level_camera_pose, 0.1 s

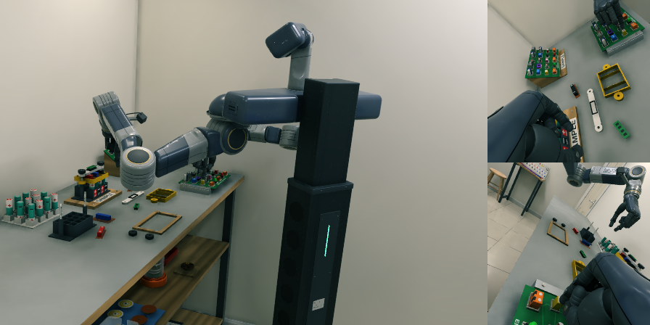R -104 590 1948, -8 93 -35, -42 -35 -84, 0, tips 21 45 80, 17 47 124, 6 44 75, -10 40 66, -22 38 60. L -369 482 1669, 0 100 0, -2 0 -100, 11, tips 15 -28 124, 15 -65 125, 6 -43 74, -10 -40 66, -21 -39 59. Base. Camera 650, 2 26 97, 100 -9 0
R474647737492593465458465416000t500500500i500500500m500500500r500500500l500500500 L408620667500600500498500400011t500500500i500500500m500500500r500500500l500500500 B500500500

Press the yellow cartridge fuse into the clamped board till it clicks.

R474648737r499500500 L408621667500600500498500400010i501500500
